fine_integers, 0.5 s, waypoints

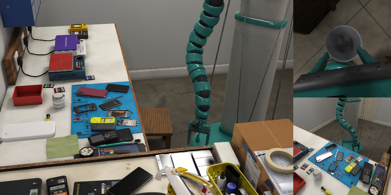R 433 -45 452, 32 10 -94, 26 -97 -2, 86. Camera 1846 610 1701, -69 -49 -53, -58 81 1
43323,-4543,45225,-30117,-3933,-5163,8578

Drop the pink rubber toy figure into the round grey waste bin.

done
